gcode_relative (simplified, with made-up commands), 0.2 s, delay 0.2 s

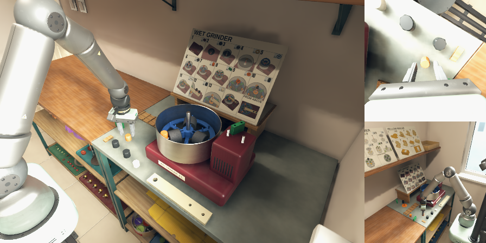R 473 98 880, 0 0 -100, -51 86 0, 43. Base. Camera 64 -556 1494, 62 50 -60, 63 -78 0

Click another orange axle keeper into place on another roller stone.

G91 G1 X0.0 Y0.1 Z-7.6
